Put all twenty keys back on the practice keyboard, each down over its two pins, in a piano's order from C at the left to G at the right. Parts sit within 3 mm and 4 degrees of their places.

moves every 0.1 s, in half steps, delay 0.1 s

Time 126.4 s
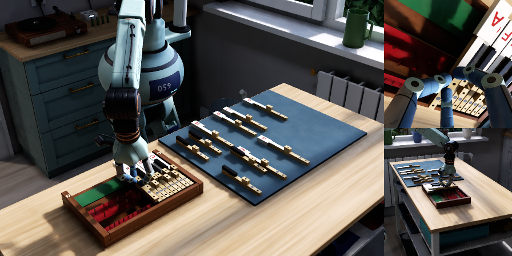C531 R461691496502599512576490565010t500497644i516507646m482507646e460594568

R500508500500498500500
R500508498500496500500
R498510500498498498500
R498512502494500496500
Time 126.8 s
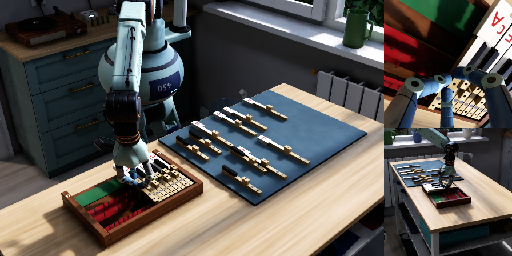C531 R461693495502599512575490566010t500497644i516507646m482507646e460595568

R498512504494502494500
R500508504494504496500
R500504502
hold
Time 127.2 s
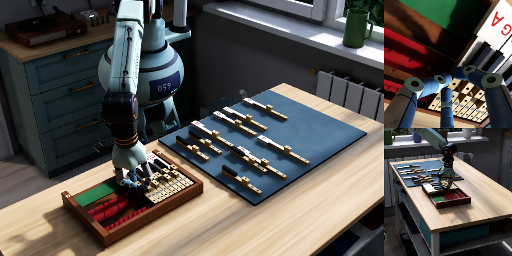C531 R461695496506600508576491565010t500497644i516507646m482507646e459593568

hold
R500500500i496499499m504499499
Rt500499500i499500500m501500500
Rt500498500i502501500m498501500
Rt500495500i503502500m496502500
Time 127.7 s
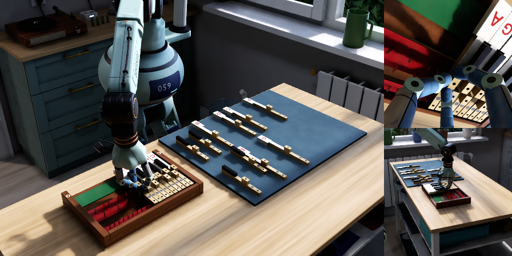C531 R461695496506600507576491565011t500497644i517507647m482508646e459593568

Rt500484501i508506500m492506500
Rt500483502i507506500m491507500
Ri502503500m492508500
Rt500488503m493509501
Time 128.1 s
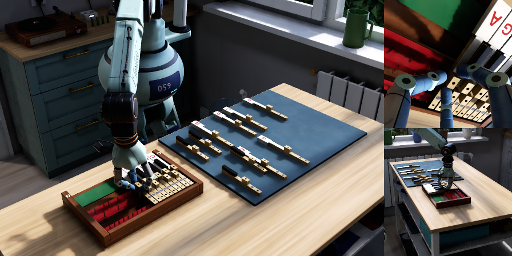C531 R461695496506600507576491565027t500487644i523511646m476510645e459592568

Rt500488503m494509501
R500500500500500498500t500486504i498501500m494510502
R498492498t500482505i500503500m492512502
R498478498t500482505m493512502
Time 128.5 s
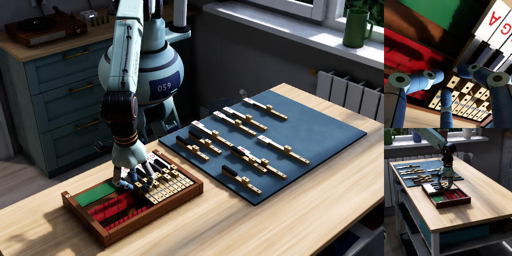C531 R461694496507600507576490565030t500484643i522511646m474512645e459592568

R520466503t500496501i500501500m494511502
R553460510t500502499i500499500m498506501
R581466512498498502500t500506499m506495500
R595480515498498504500t500505499m510490499
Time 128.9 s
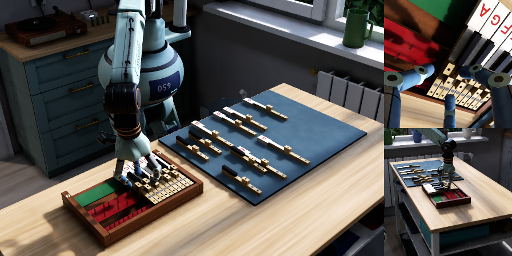C531 R466688497507600507576490565048t500470647i522513646m467523647e461587570

R601492518498500504500m510490499
R603498516496500502500
R603498516496498502500
R601500516498498502500
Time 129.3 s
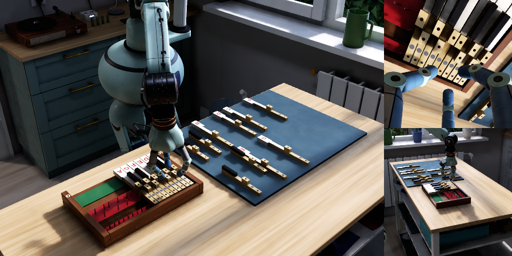C531 R490685500504600504575494566035t500475647i522513646m477513646e476582574

R605500516498500502500
R603500516498500502500
R603502516496498502500
R601506516496498504500
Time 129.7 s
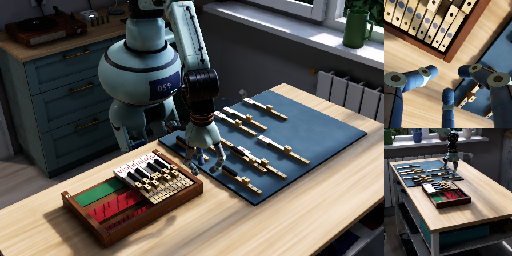C531 R513685504502600502575497566034t500475647i522513646m478513646e488585576

R601514516496500504500
R593526515
R571534511
R538536505
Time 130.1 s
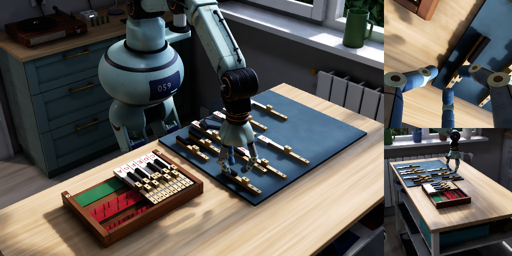C531 R534689507500600500575500567034t500475647i522513646m478513646e499594578

R512526501
hold
R500502500
R500500500
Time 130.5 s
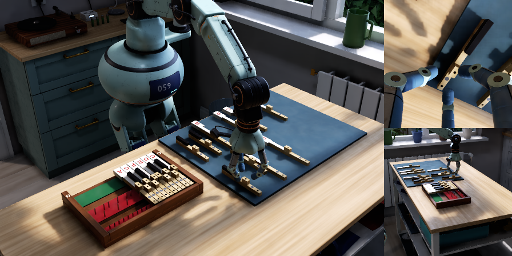C531 R537693507500600500575500567034t500475647i522513646m478513646e500597578

hold
R500502500
R498506500
R496512502
R494518502
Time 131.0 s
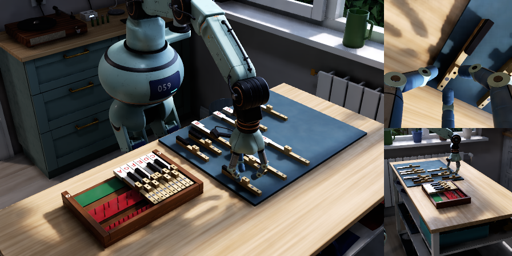C531 R536694507500600500575500567034t500475647i522513646m478513646e500597578

R494522502t500505500i496498500m503498500
R498524502
R500520500t500505500i496498500m503498500
R500512500t500505500i496498500m504498500
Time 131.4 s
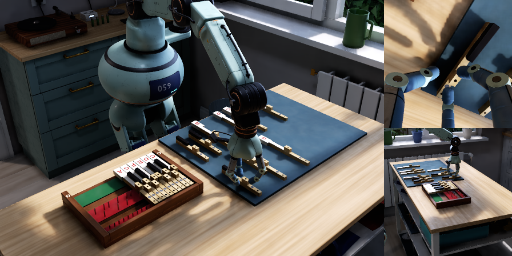C531 R535699508500600500575500567028t500479647i519511646m480511646e500600577

R500504500t500505500i496498500
Rt500505500i498499500m504498500
Rt500505500i501500500m499501500
Rt500505500m499501500
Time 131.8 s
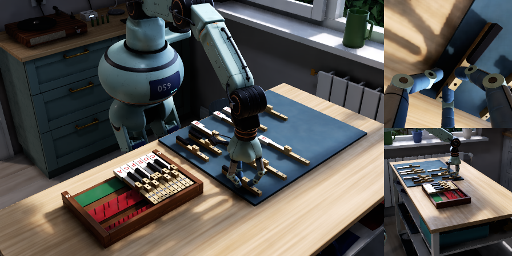C531 R535700508500600500575500567021t500485647i517510647m482510647e500600577

Rt500505500
Rt500505500
Rt500505500
Rt500505500
